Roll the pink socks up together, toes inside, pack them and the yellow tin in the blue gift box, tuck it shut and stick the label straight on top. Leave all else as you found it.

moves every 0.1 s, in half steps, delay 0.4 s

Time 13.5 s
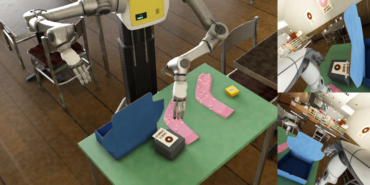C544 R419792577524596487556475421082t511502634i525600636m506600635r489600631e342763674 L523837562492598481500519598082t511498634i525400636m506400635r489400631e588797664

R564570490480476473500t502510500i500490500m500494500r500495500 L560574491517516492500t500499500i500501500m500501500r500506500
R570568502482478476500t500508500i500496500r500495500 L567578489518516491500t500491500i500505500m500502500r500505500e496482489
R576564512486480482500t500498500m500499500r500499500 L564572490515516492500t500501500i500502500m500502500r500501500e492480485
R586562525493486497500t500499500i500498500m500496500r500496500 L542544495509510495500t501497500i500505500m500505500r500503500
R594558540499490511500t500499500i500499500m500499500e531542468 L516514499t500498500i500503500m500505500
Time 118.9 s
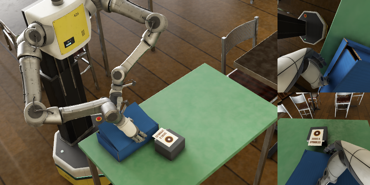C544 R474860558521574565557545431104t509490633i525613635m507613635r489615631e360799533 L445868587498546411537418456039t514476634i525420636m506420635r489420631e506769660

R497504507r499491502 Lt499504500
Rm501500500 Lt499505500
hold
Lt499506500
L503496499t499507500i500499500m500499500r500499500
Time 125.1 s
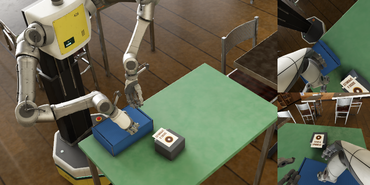C544 R467846558521578559564535432042t514521634i525579635m507580635r489595631e351791528 L481842578536563431547424455030t515472634i525426635m506426635r489426631e496722649

R449490472476454491500t500502500 L542514444503488493500e478544463
R448490473475456493500t500498500m500501500 L532510455503490495500
R449490472477456493500t500503499i500497499m500498499r500499500 L514504480
R448488473477456493500t500499500i500499500m500500501 L504498497
R448488475477454492500m500500501r500495500
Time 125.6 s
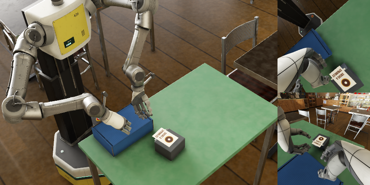C544 R453843549505589545590515459031t515527634i525574635m507574635r489595631e341778524 L493846561546564438548424457030t515472634i525426635m506426635r489426631e491730641

R448488475476454491500t500505500i500497500m500499500r500492500
R448492473475454493500t501513497i499493498m500496498r500490500
R449492472475456493500t501515497i499492498m500495498r500489500
R448492473477456493500t499497501i500504501m500502501r500487500
R447490473477456493500
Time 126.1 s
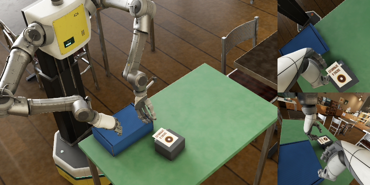C544 R441841541498596527600504492030t515527634i525572635m507574636r489590631e332765522 L494847560547564439548423457030t515472634i525426635m506426635r489426631e490732639

R446490474475454493500m500504501
R458492480481464493500m500501500
R477496492490482498500
R494498499497494501500
hold
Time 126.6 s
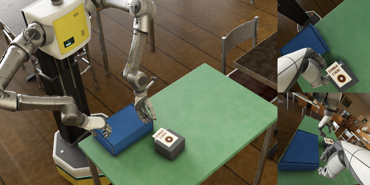C544 R427840532499600504595499531028t515529634i524573636m507574636r489574631e324754524 L494847560547564439548423457030t515472634i525426635m506426635r489426631e490732639

hold
hold
hold
hold
R498498504 L497496505
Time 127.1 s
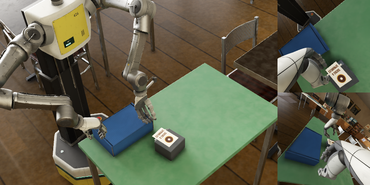C544 R424839530500600500592499539029t515528634i525573636m507574635r489574631e322752524 L494847560547564439548423457030t515472634i525426635m506426635r489426631e490732639

R498498504
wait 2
L506516496506500507500t500499500i500501500m500501500r500501500
L514534489512500512500t500495499i500503499m500502499
L518544486516500517500t500499500i500501500m500501500
L519542487516500517500t500496500i500502500m500501500
L519542489514500518500t500493499i500503500m500502500
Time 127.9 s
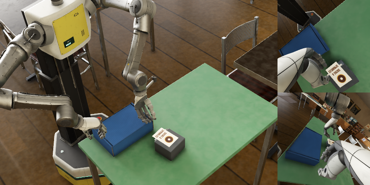C544 R424839531500600500592500539029t515528634i525573636m507574635r489574631e322752524 L494847560547564439548424457030t515472634i525426635m506426635r489426631e490733638

L516540490513500515500t500501500i500499500m500499500
L510538494m500499500
L506536496e478550485
L506530496495500496500e483528490
L509520495491500491500t500500501i500501500m500501500r500502500e488514492
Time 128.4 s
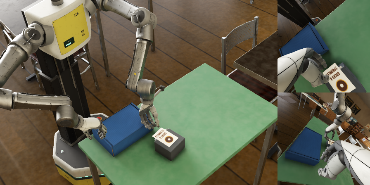C544 R424839531500600500592500539029t515528634i525573636m507574635r489574631e322752524 L499859556535579450559439447020t516466633i525430635m506429635r489427631e490754637

L509512495487500485500t500500501i500499500m501500500r500503500e495502497
L509504495484500482500t500496500i500502500m500501500r500505500e502500501
L508502497485500484500t500499500i500501500m500501500r500501500e506502507
L504500500486500487500t501496500i500504500m500505500r500503500
L499500502t501496500i500504500r500505500e503508504
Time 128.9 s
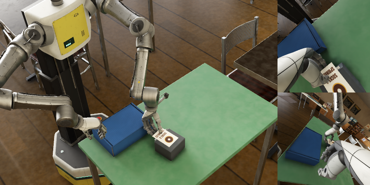C544 R424839530500600500592500539029t515528634i525573636m507574635r489574631e322752524 L501867554539575447557435449027t515471634i525428635m507428635r489428631e487759635

L498500504i500504500m500505500e506518507
L497500505498500499500t501496500i500504500m500505500r500505500e508522511
L498498508t501496500i500504500m500505500r500505500e507516508
R500496504 L495498506t501496500i500504500m500505500r500505500e503514504
L495498506t501496500i500504500m500505500r500505500
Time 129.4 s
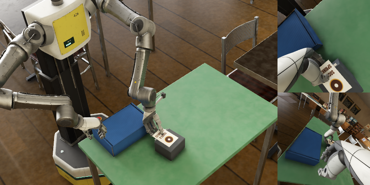C544 R424839531500600500592500539029t515528634i525573636m507574635r489574631e322752524 L503867552545567441550426455018t516466634i525431635m507432635r489434631e489759636

L495498506t501496500i500504500m500505500r500505500
L497498507t501496500i500505500m500505500r500504500
L497500505t500501500i500505500m500505500
Li500505500
Lt500497499i500501500m499501499r500502500
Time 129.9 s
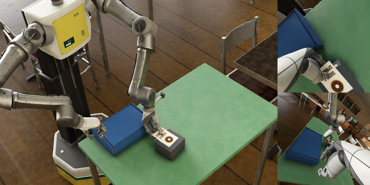C544 R424839531500600500592500539029t515528634i525573636m507574635r489574631e322752524 L502867553546566441550426456006t517461634i525437635m507440635r489441631e491760638

Lt501489497i499502498m499501499r500503500
Lt502484495i499504497m500502498
Lt502483494i499506497m500504498
L497498505t501485495
R503500508 L497488507t501485495i499504499
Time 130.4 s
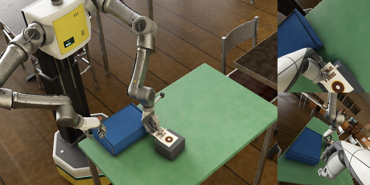C544 R424839531500600500592500539029t515528634i525573636m507574635r489574631e322752524 L502867553546566440550426456002t517461635i525443635m506443635r489445632e491760638

R506502511 L494476508t501485495
R508504515 L493470510t501487496m500504498
R508504515 L490464511t500489497i499506498m500505498
R508504515 L488448512t500490497
R509504513500502500500e511508496 L484434515t500490496i499507497e508444506
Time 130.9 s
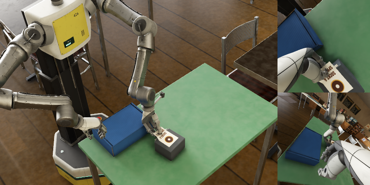C544 R425840531500600500592500539029t515528634i525573636m507574635r489574631e322753524 L502866553546566440550425456000t517457634i524444634m507443635r489447631e491758639

R509504513 L478430518t500489496m499506497r500501500e506436507
R509504513 L469438523t500489496i499507497
R509504513 L451456530498504499500t499489496
R509504513 L433470535497508496500t499489496
R508504515 L417486540495510496500t499489496
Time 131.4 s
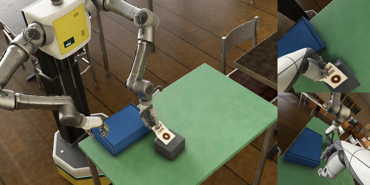C544 R427841534500600501593500538029t515528634i525573636m507574635r489574631e325755523 L498852556546566440550425456000t518456634i524443635m507443635r489447631e494745641

R508504515 L410496541495510496500t499489496
R509504513 L405502542495510496500t499489496
R510504511 L405502542495510496500t499489496
R509504513498502499500 L405500542495510496500t499489496
R509504513 L404500543495512497500t499489496
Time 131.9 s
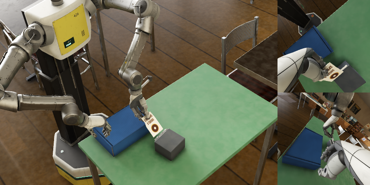C544 R429843536500600501593500538029t515528634i525573636m507574635r489574631e327757523 L483845563544563436546423455000t518456634i525443635m506444635r489448631e495736643

R515506520 L404502543495512497500t498489496
R524510524500500500500 L411504540495510496500t498489496
R528512529 L444516525495506496500t498489496
R528512529 L481528509495502496500t498489496
R530512530 L498534504t498489496
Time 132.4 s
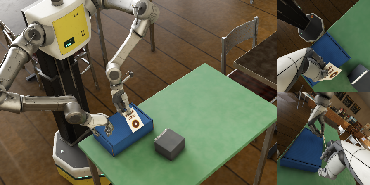C544 R432844539500600500593500537029t515528634i525573636m507574635r489574631e329760523 L459846573540559430538420455000t518456634i525443635m506444635r489448631e493741641

R530510530 L498532508t498489496
R528510529 L495528511501500503500t498489496
R526510530 L492526512503500504500t498489496
R527512528 L492524512503502504500t497489496
R528512529 L493522510503502504500t497489496
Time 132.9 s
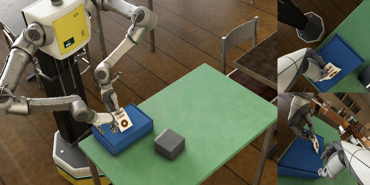C544 R439848545500600500593500537029t515528634i525573636m507574635r489574631e336768522 L449851577540555427534417456000t518456634i525443635m506444635r489448631e491749638

R528512529 L497516507505500504500t497489496
R527510528 L497510505t497489496
R516506518 Lt497489496
Lt497489496
Lt497490496i499506498
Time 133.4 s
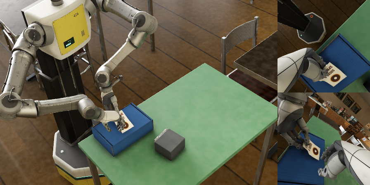C544 R447851552500600500593500537029t515528634i525573636m507574635r489574631e343775523 L447858579538558428536419454000t518456634i525443635m506444635r489448631e491754638

Lt496490496
Lt496490496
R501498503 Lt496489496m500505498
L501500503t496489496
R503498504 L501500503t496489496
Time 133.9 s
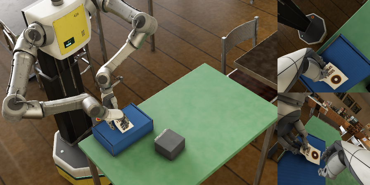C544 R449852555500600500593500537029t515528634i525573636m507574635r489574631e345777523 L447859579538559429537420453000t518456634i525443635m506444635r489448631e491754638

Lt496489496
R501498503 L501498503t496489496
Lt496489496
Lt496489496
R507506512 Lt496489496
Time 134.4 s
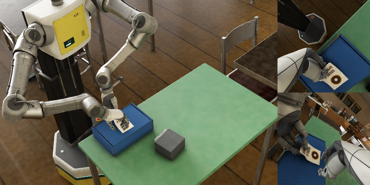C544 R450853555500600500593500537029t515528634i525573636m507574635r489574631e345778523 L447859579538559429537420453000t517456634i525444635m507444635r489448631e491754638

R523520531 Lt496489496
R536532546 Lt495489496
R541536553 Lt495489496
R533532542 Lt495489496
R519526529 Lt495489496
R506520516 Lt495489496
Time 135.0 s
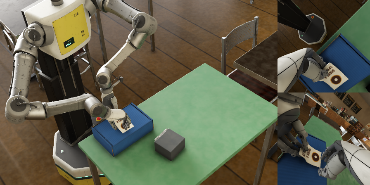C544 R454856559500600500593500537029t515528634i525573636m507574635r489574631e350783525 L447859579538559429537420453000t517456634i525444635m507444635r489448631e491754638

R500514509 Lt495489496
R500508504 L499498502t497495498i499503499m500502499
L502496501t500499500i500499500m500501500
L503494499t500501500m500499500r500499500
L503492499
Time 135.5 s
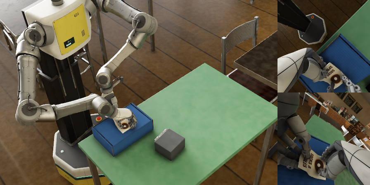C544 R459863565500600500593500537029t515528634i525573636m507574635r489574631e355791528 L447859579538559429537420453000t517456634i525444635m507444635r489448631e491754638

L503492499t500501499i500498500m500499499r500498500
Ri501501500 L504492500i500498500m500499499r500498500
L504494500t499505500i500494500m500495499r500494500
Ri501502500 L503494499t498509501i500488501m500489500r500489500
Rm500501501 L503492499t498512501i501483500m500487500r500483501
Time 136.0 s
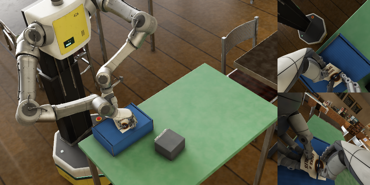C544 R459863565500600500593500537029t515527634i524573636m507573635r489574631e355791528 L448858578538559429537420453000t517458634i525443635m507442636r489447631e491753638

L503492499t498510500i500483500r500489500
Ri500501500 L502494501t499505500i500487500m499495500r500491500
Li500498501
Ri499500500m500502501 Li500505500
Ri499499500 Li500507500m500499500
